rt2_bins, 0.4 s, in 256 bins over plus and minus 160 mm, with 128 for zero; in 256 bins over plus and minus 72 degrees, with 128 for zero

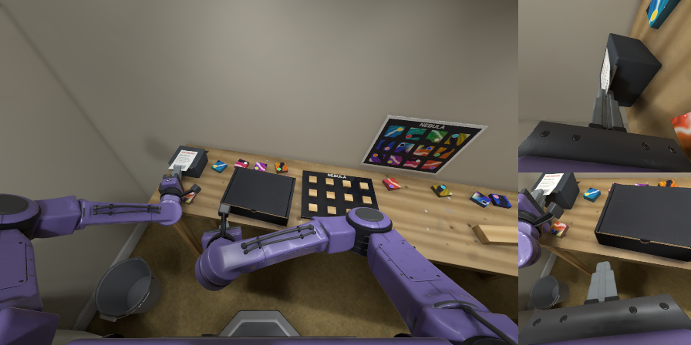R 388 101 115, 70 12 -71, 16 -99 0, 0. L 641 319 81, 98 15 -13, -13 -2 -99, 0. Base. Head 0 50. Camera 128 0 679, 64 0 -77, 0 -100 0

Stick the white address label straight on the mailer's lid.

0 128 128 128 128 128 128 255 124 129 158 128 128 128 255 128 128 128 128 128
